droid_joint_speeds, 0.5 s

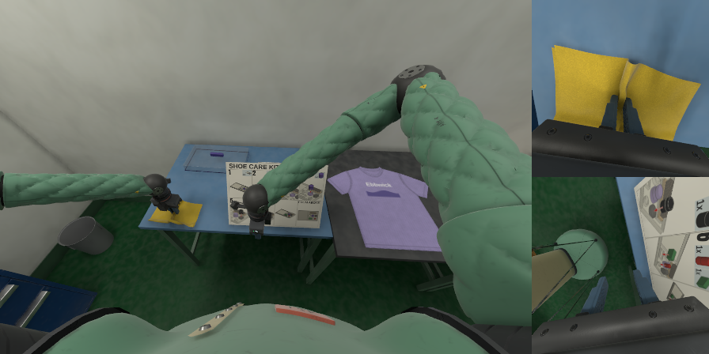R joints 94 18 -125 130 -111 62 32, 443 29 123, 0 0 -100, 100 -9 0, 45. L joints 84 68 -123 112 -110 55 45, 589 445 14, 0 0 -100, -11 -99 0, 11. Torso joints 817. Base. Head 0 48. Camera 141 5 774, 66 0 -75, 0 -100 0

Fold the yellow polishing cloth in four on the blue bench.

[0.00, 0.00, 0.00, 0.00, 0.00, 0.00, 0.00, 0.59, 0.00, -0.01, 0.00, -0.01, 0.01, 0.00, -0.01, 0.96, 0.000, 0.000, 0.000, 0.000, 0.00, 0.00]
